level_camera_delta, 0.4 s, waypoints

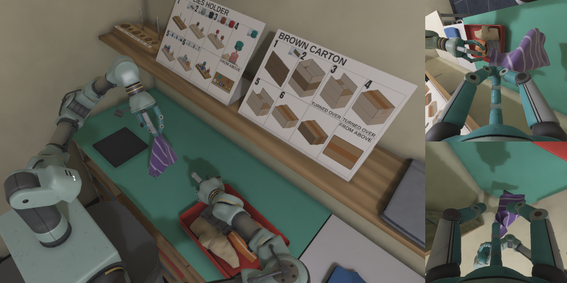R 7 830 607, -35 51 79, -90 5 -43, 42, tips 0 -29 147, 25 15 147, -26 15 147. L -163 697 721, 43 79 -43, -81 55 20, 0, tips 0 7 148, 6 -2 148, -9 -5 149. Base. Camera 1043, 4 71 70, 100 -6 0

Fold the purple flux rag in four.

R466459490502500499497t500501500i500499500m501499500 L500501501500490500543t500471480i464519467m537521467 B500501500
